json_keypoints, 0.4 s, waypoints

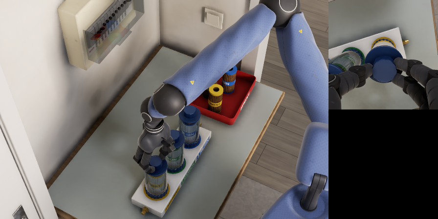R 514 183 1083, 1 0 -100, -13 99 0, 32, tips 0 -28 176, 15 27 178, -15 26 178. Camera -287 648 2472, 54 -34 -77, -55 -84 -1
{"arm": {"points": [513.5, 182.1, 1203.3, 517.6, 156.8, 1083.2, 510.9, 208.5, 1083.4], "thumb": [0.0, -28.1, 176.3], "index": [15.2, 27.4, 178.0], "middle": [-15.2, 25.6, 177.9]}}

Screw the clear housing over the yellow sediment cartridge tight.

{"arm": {"points": [510.8, 181.0, 1203.5, 501.1, 166.1, 1083.3, 522.4, 197.2, 1083.6], "thumb": [0.0, -7.2, 168.3], "index": [15.2, 9.2, 172.0], "middle": [-15.2, 9.5, 172.8]}}
